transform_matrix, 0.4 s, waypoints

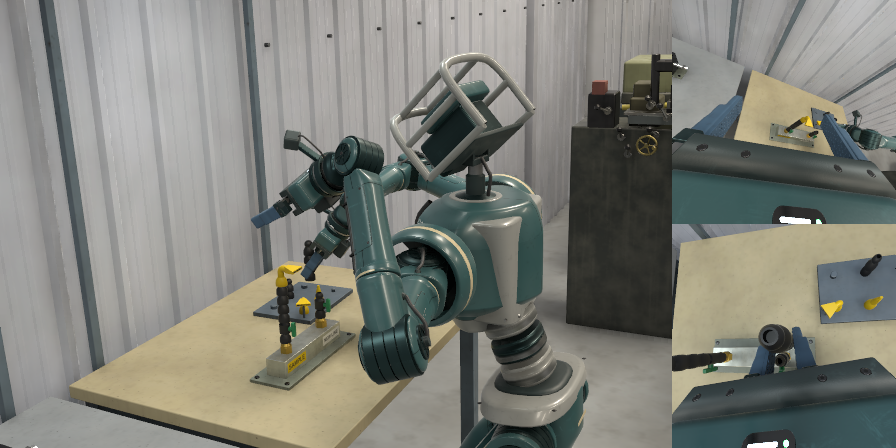R 447 -42 177, 57 12 -81, 18 -98 -1, 24. L 260 338 447, 87 -21 -46, -8 -96 28, 110. Base. Camera -496 1464 790, 48 -83 -27, -87 -48 -5
right matrix: 0.798 0.183 0.574 0.447 0.142 -0.983 0.116 -0.042 0.586 -0.011 -0.810 0.177; gripper: 0.024
left matrix: 0.494 -0.081 0.866 0.260 0.204 -0.957 -0.206 0.338 0.845 0.278 -0.456 0.447; gripper: 0.110
base: 0.000 0.000 0.000

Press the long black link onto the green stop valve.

right matrix: 0.804 0.159 0.572 0.418 0.122 -0.987 0.103 -0.025 0.581 -0.013 -0.813 0.170; gripper: 0.001
